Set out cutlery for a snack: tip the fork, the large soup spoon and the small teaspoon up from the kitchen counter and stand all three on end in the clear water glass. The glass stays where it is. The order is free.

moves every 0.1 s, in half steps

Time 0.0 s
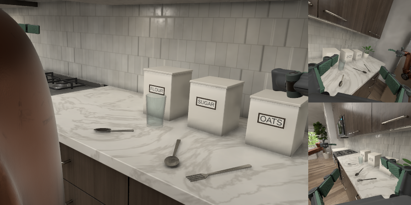C515 R555509340468507594592479533138e555586248 L414505451600507504503502400138e318536375

L500500500500500500460
L510500502500500504460
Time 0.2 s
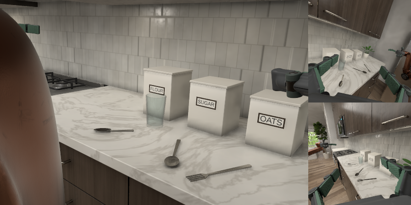C515 R555509340468507594592479533138e555586248 L414505451600507504503502400138e317536375

L525502508500500511460
L549506517498498521460
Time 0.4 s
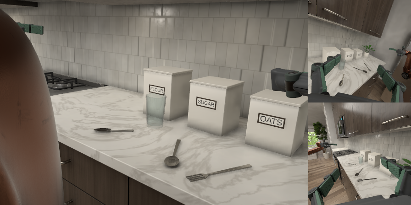C515 R555509340468507594592479533138e555586248 L417505452599511503503502400122e318534376

L572514526497496529460
L593524532496496533460
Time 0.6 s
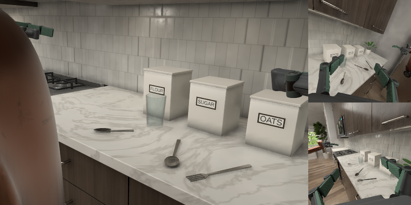C515 R555509340468507594592479533138e555586248 L424506454598521504504501400104e319527379

L606538537497496535460
L597542533497498529460e541398548
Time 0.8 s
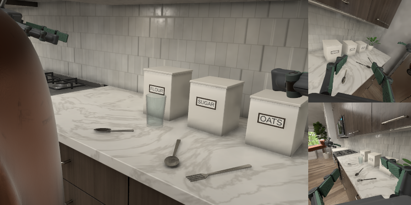C515 R555509340468507594592479533138e555586248 L434510458595531504504501400086e322518384

L570536525500498522460e535414533
L545526517499498514460e525432518
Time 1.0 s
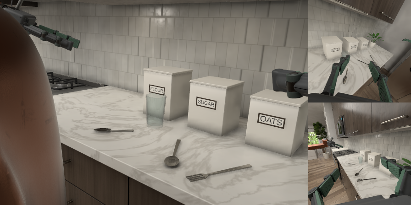C515 R555509340468507594592479533138e555586248 L440513460593537504504501400068e326509388

L534522513499496513464e520440510
L534522513500496511500e524440511
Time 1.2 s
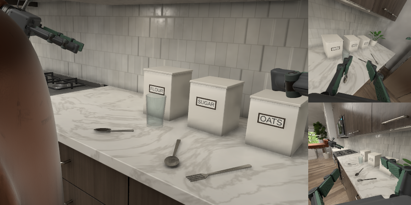C515 R555509340468507594592479533138e555586248 L442515461592539505505500400054e328504389

L536524512500498511500e527450515
L534522511500498511500e527468519
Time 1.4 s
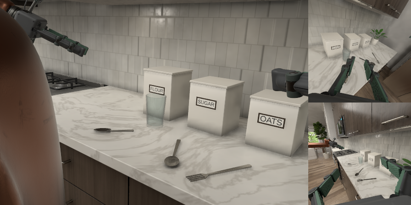C515 R555509340468507594592479533138e555586248 L446518462590543505505500400036e330499390

L532522512499498513500
L532526512499498513500
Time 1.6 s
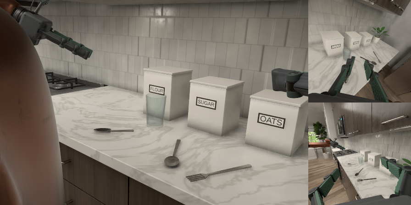C515 R555509340468507594592479533138e555586248 L449520463588547506506500400036e333497393

L534528513498498512500
L536528512499498513500e532548538
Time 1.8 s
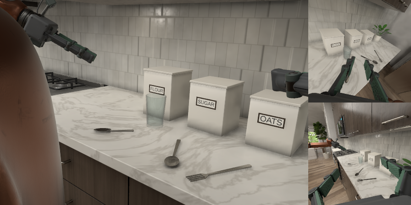C515 R555509340468507594592479533138e555586248 L452522465586550506507500400036e335500396

L535528514499498513500
L547544516500498517500
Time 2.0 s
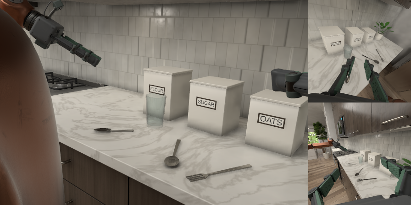C515 R555509340468507594592479533138e555586248 L455525466584554506507500400036e339505399

L568564524499498525500
L583584528497498531500
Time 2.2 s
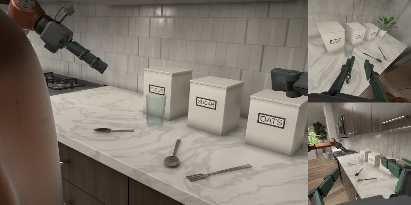C515 R555508339468507594592479533138e555586248 L461532468580560506507500400036e344508404

L589594530497498535500
L581602529497496535500
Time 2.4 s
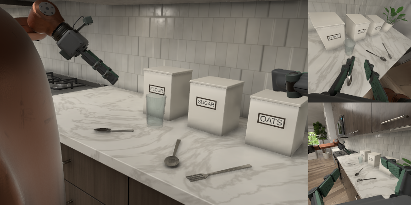C515 R555509340468507594592479533138e555586248 L468538471574567505508499400036e354512411

L573604526499496536500
L566612523499496536500
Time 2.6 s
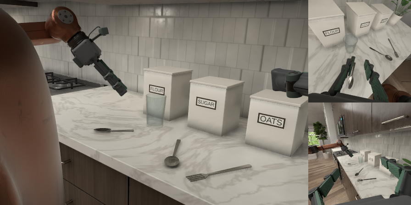C515 R555509340468507594592479533138e555586248 L476550474564576505509499400036e365514415

L559618521499496536500
L545614516499496536500
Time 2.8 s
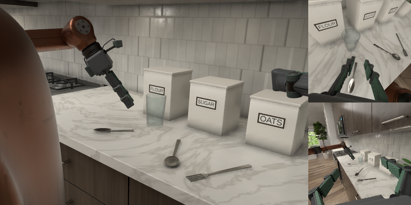C515 R555509340468507594592479533138e555586248 L480558475558582505510499400036e375516419

L530604512499496536500
L517582507498496532500
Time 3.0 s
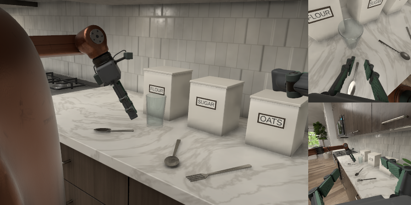C515 R555509340468507594592479533138e555586248 L484571477546589505511499401036e383518421

L507562503499496525500
L502538501500498517500
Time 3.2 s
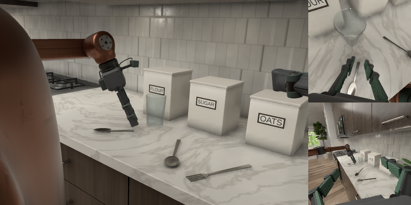C515 R555509340468507594592479533138e555586248 L485576477539592504512500401036e389518421

hold
hold
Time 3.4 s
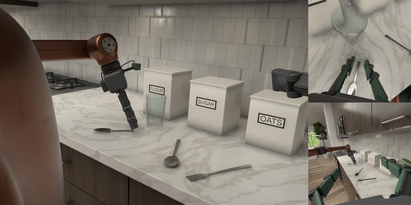C515 R555509340468507594592479533138e555586248 L485577477537593505512500401036e392518421

hold
L499502497500500500485
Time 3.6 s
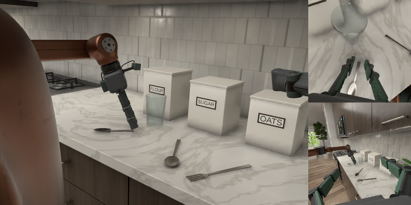C515 R555509340468507594592479533138e555586248 L485577477537593505512500401036e392518421

L499512497
L499522497
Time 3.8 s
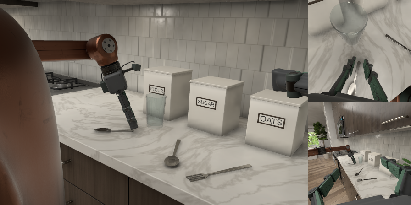C515 R555509340468507594592479533138e555586248 L485578477536593505512500401026e391519421

L499524497
L500520500
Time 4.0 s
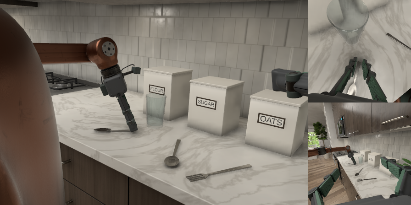C515 R555509340468507594592479533138e555586248 L485581477536593504512500401021e391520421

L500510500
L500504500500500500479
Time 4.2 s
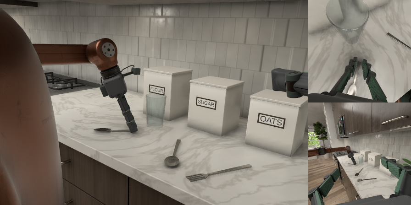C515 R555509339468507594592479533138e555586248 L485581477537593505512500401021e391520421

L500506500
hold
